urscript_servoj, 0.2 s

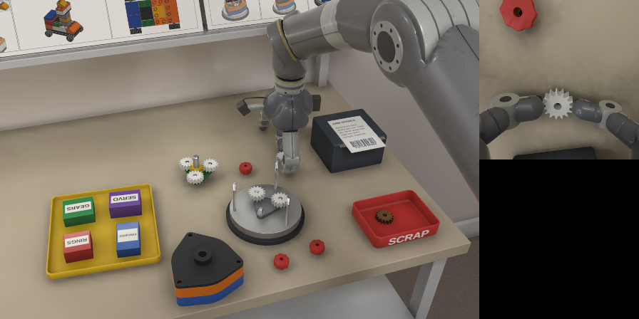R joints -15 57 -7 64 -12 69 -6, 753 138 805, 1 0 -100, 100 -8 2, 29, tips 0 -28 157, 30 116 164, 0 24 159, -30 116 165. Torso joints 682. Base. Camera -134 397 1514, 78 -14 -61, -18 -98 0
servoj([-0.2668, 0.9881, -0.1267, 1.1224, -0.2153, 1.2026, -0.1118])
rq_move(207)
set_thumb([0.000, -0.028, 0.157])
set_index([0.030, 0.116, 0.164])
set_middle([0.000, 0.024, 0.159])
set_ring([-0.030, 0.116, 0.165])
set_torso([0.682])
set_base([0.000, 0.000, 0.0000])

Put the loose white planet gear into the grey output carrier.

servoj([-0.2664, 0.9849, -0.1274, 1.1093, -0.2253, 1.2399, -0.1245])
rq_move(232)
set_thumb([0.000, -0.026, 0.156])
set_index([0.030, 0.108, 0.169])
set_middle([0.000, 0.021, 0.158])
set_ring([-0.030, 0.109, 0.169])
set_base([0.000, 0.000, -0.0001])
